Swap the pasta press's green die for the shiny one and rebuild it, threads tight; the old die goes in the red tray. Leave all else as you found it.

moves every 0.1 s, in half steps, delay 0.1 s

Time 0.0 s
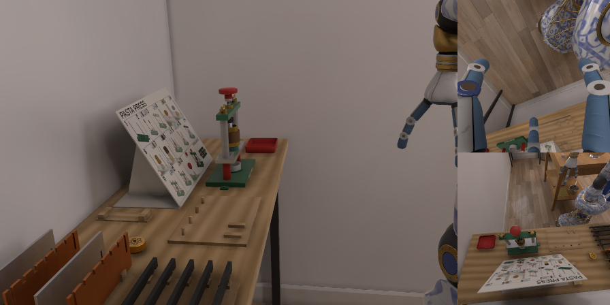C516 R598560454500600499407500464142t500418647i571541647m429541647e580489376

hold
R500494500
R500480500e500482500
R500464500e500464500
R500452500e500454500
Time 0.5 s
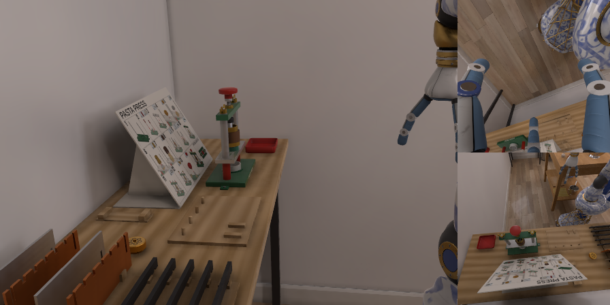C516 R598557454500600499407500464142t500418647i571541647m429541647e580488376

R500448500e500456500
R500450500e500458500
R500462500e500458500
R500480500e499464502
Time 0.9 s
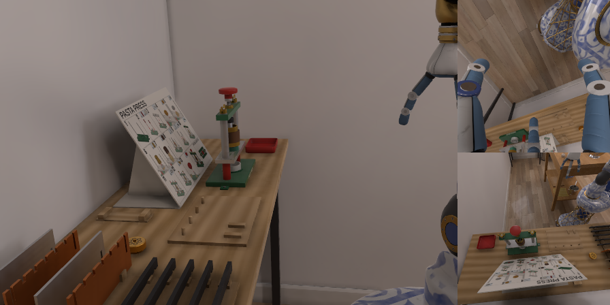C516 R598547454500600499407500464142t500418647i571541647m429541647e580478376

R500494500
hold
hold
hold
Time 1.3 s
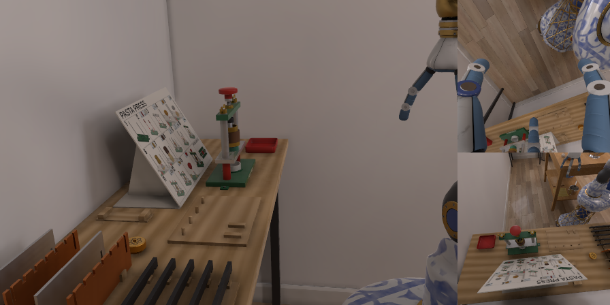C516 R598545454500600499407500464142t500418647i571541647m429541647e579474376

hold
B501498502
B504494506
B508489513
B513483520
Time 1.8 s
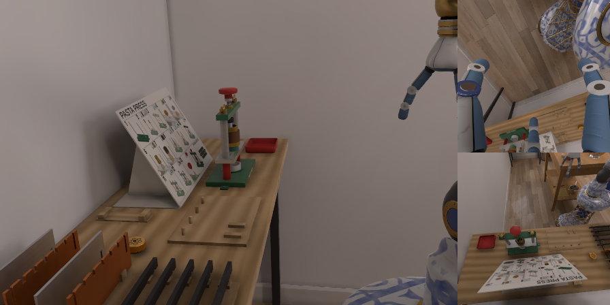C516 R598545456500600499407500463142t500418647i571541647m429541647e580474377

B517477527
B521471533
B525466539
B529462545
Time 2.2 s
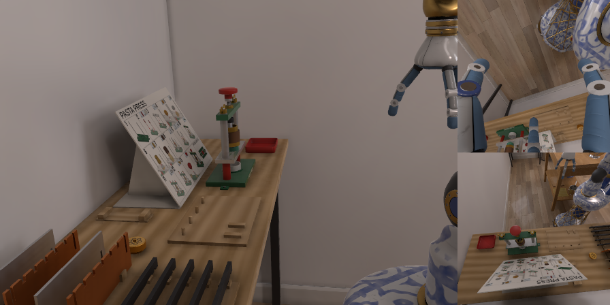C516 R597545468500600499411500455142t500418647i571541647m429541647e585474387

B533458550
B536454554
B538451558
B540448561
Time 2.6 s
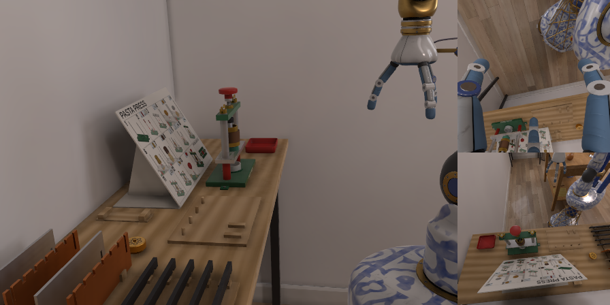C516 R592545489500600499419500442142t500418647i571541647m429541647e593474406

B543446564
B545444566
B546443568
B546442569
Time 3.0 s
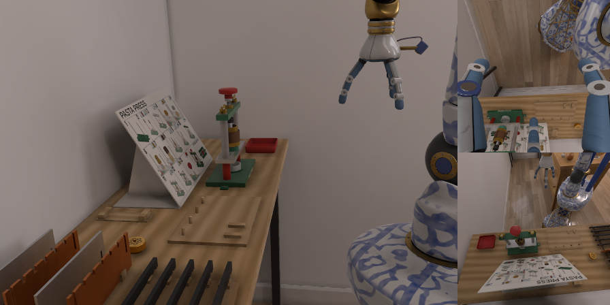C516 R582545515500600499431500428142t500418647i571541647m429541647e598474433

B546442570
B546442569
B545443568
B544444566
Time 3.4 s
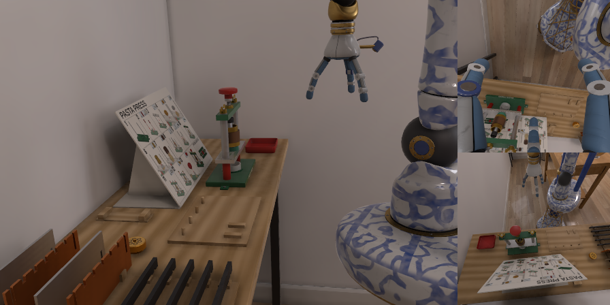C516 R566545540500600499447500415142t500418647i571541647m429541647e598474463

B542446563
B540449560
B537453556
B534456552
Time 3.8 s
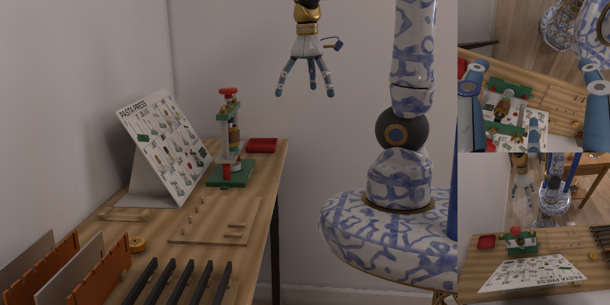C516 R548545560501600499464500407142t500418647i571541647m429541647e593474491

B531460548
B527464543
B523469536
B519474530
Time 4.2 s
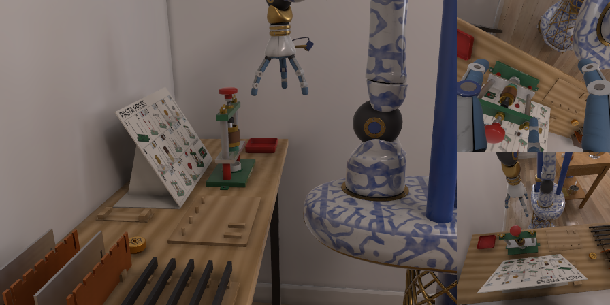C516 R532545571501600499477500403142t500418647i571541647m429541647e586474510

B515479524
B511484518
B507491510
hold
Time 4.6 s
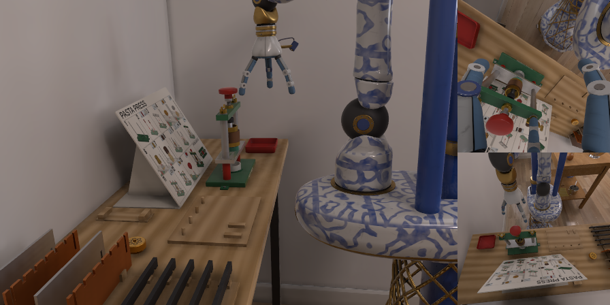C516 R524545576501600499483500401142t500418647i571541647m429541647e581474520

hold
hold
hold
hold
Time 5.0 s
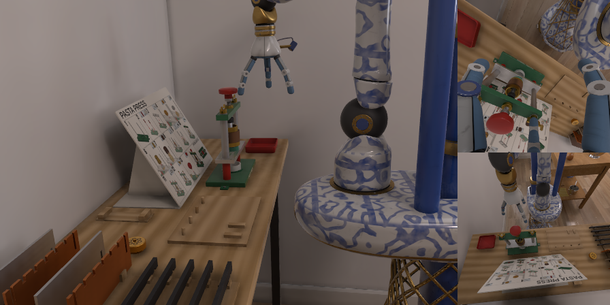C516 R524545576501600500483500401142t500418647i571541647m429541647e581474521

hold
R497500494500504500500t500502500i498499500m502499500
R491500486502508501500t500506502i492495503m508495503
R489498483502514501500t500502500i499499500m501499500
R490498484499520502500t500504499i497498499m503498499
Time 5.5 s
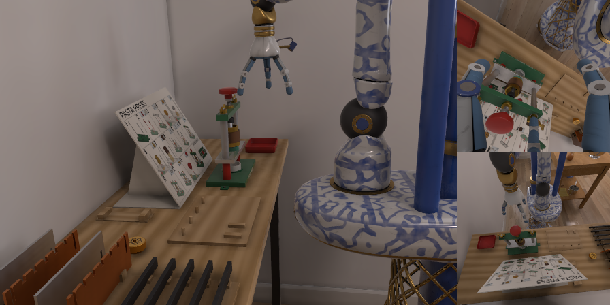C516 R523545575500600500481500402142t500420647i568539647m432539647e581474520

R490500485499522502500t500502499
R490500485500524500500t500503499i498499499m502499499
R490500484498524499500t500504500i497498500m503498500
R489500483498524499500t500504500i496498500m504498500
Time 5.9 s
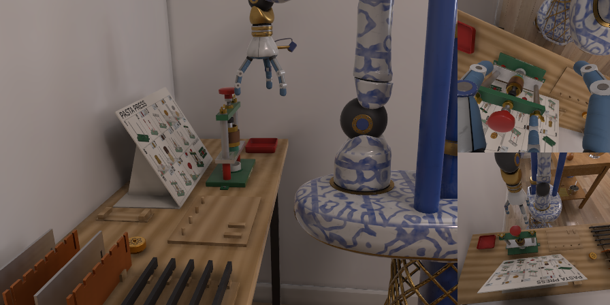C516 R520545572500600501466500406134t500424647i565537647m435537647e582474520

R488500485500522500500t500504500i496498500m504498500
R490500485500522500500t500503500i496498500m504498500
R490500485499522502500i496498500m504498500
R487498486499524502500t500502500i496498500m504498500
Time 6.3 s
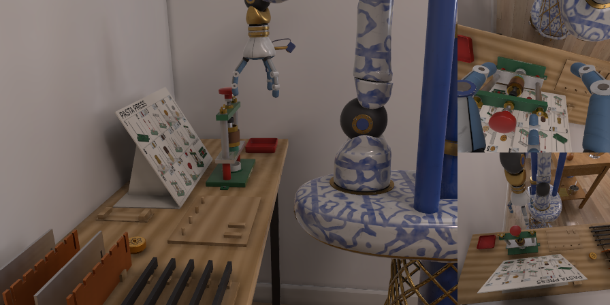C516 R518545569500600500450500413124t500429647i561535647m439535647e582474520

R487498486500524500500t500503500i496498500m504498500
R486500488500522500500t500503500i496498500m504498500
R486500488500522500500t500504500i496498500m504498500
R486500488500524500500t500506500i496498500m504498500
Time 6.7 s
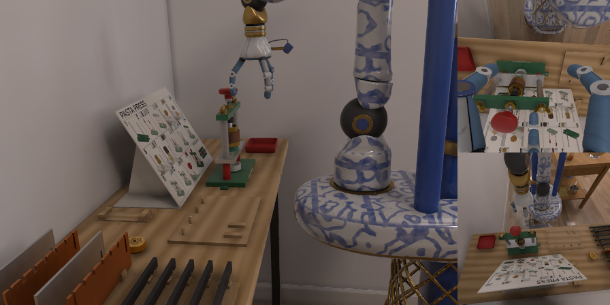C516 R515545566500600500436500423115t500433647i556533647m444533647e581474519

R483500489498524499500t500503500i496497500m504497500
R482500491497522501500t500505500i496497500m504497500
R482498491499522502500t500502500i496497500m504497500
R484498492500524500500t500505500i496498500m504498500
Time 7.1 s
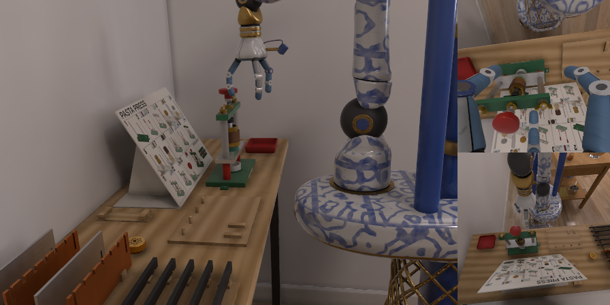C516 R512545563500600500424500435105t500437647i552530647m448530647e579474520

R483500493500524500500t500503500i496498500m504498500
R482500495500522500500t500506500i496498500m504498500
R482500495500522500500t500503500i496498500m504498500
R482500495500524500500t500506500i496498500m504498500
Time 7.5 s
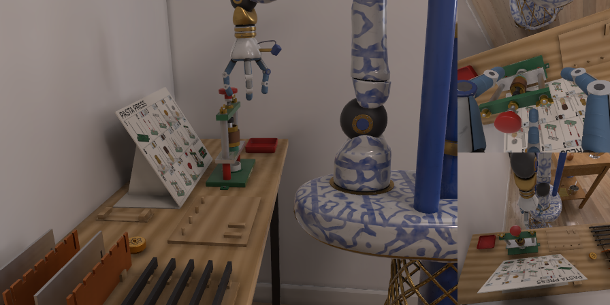C516 R508545562500600500414500449095t500442647i547527647m453527647e577474520

R481500497499524502500t500503500i496498500m504498500
R481498497499522502500t500505500i496497500m504497500
R480498499500522500500i496497500m504497500
R480500499500524500500t500504500i496497500m504497500
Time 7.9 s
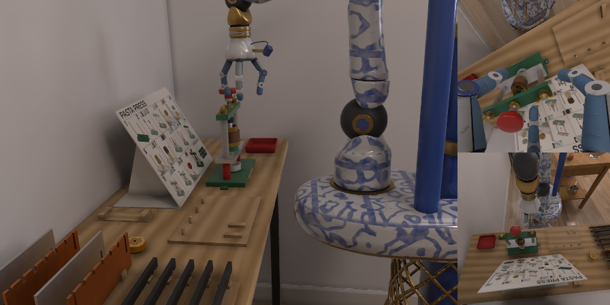C516 R505545561500600500406500465085t500447647i543525647m457525647e574474521

R481500501500524500500t500505500i496498500m504498500
R483500502500522500500t500505500i495498500m505498500
R483500502500522500500t500505500i496498500m504498500
R481500501500524500500t500505500i496498500m504498500
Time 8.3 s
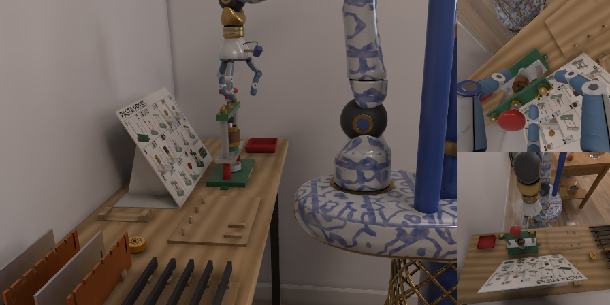C516 R500545561500600500402500481075t500453647i539522647m461522647e570474522

R480498503499524502500t500505500i496498500m504498500
R482500504499522502500t500505500i496497500m504497500
R484500505500522500500t500505500i496497500m504497500
R482500504500524500500t500505500i496497500m504497500
